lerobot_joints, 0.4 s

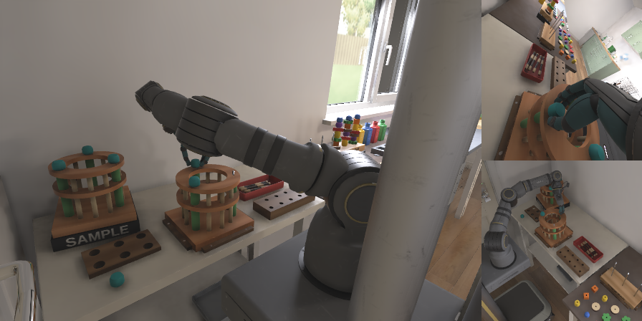R joints -47 70 -78 60 31 102 105, 521 36 169, -1 0 -100, -49 -87 0, 23, tips 13 20 104, 21 56 105, 6 56 105. Torso joints 538. Base. Camera -122 392 442, 73 -60 -34, -62 -78 3
{"j1.pos": -47.4, "j2.pos": 70.0, "j3.pos": -78.2, "j4.pos": 60.0, "j5.pos": 31.3, "j6.pos": 101.7, "j7.pos": 105.1, "grip.pos": 29, "thumb_x.pos": 12.9, "thumb_y.pos": 20.0, "thumb_z.pos": 104.4, "index_x.pos": 20.5, "index_y.pos": 55.7, "index_z.pos": 105.3, "middle_x.pos": 5.6, "middle_y.pos": 56.4, "middle_z.pos": 105.4, "t1.pos": 537.5, "forward.pos": 0.0, "left.pos": 0.0, "turn_left.pos": 0.0}

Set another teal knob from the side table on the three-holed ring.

{"j1.pos": -67.2, "j2.pos": 58.5, "j3.pos": -80.3, "j4.pos": 90.6, "j5.pos": 26.7, "j6.pos": 63.5, "j7.pos": 64.7, "grip.pos": 36, "thumb_x.pos": 12.9, "thumb_y.pos": 17.0, "thumb_z.pos": 104.4, "index_x.pos": 20.5, "index_y.pos": 58.0, "index_z.pos": 105.3, "middle_x.pos": 5.6, "middle_y.pos": 59.5, "middle_z.pos": 105.4, "t1.pos": 537.8, "forward.pos": -0.1, "left.pos": 0.0, "turn_left.pos": 0.0}
